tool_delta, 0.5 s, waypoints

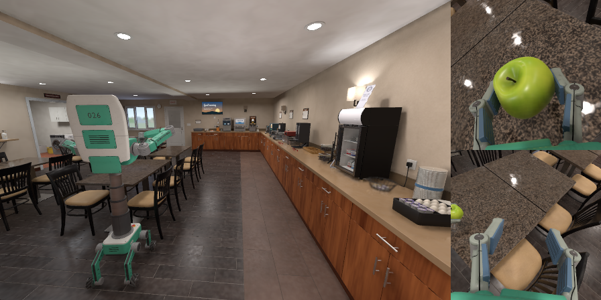R -1028 320 2064, -43 52 74, 87 2 49, 60. L -1374 613 2078, 31 57 76, 84 21 -50, 64. Base. Camera 1556, 0 19 98, 100 0 0

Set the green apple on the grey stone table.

R500500500500500500500 L433482575509511500491 B500500500
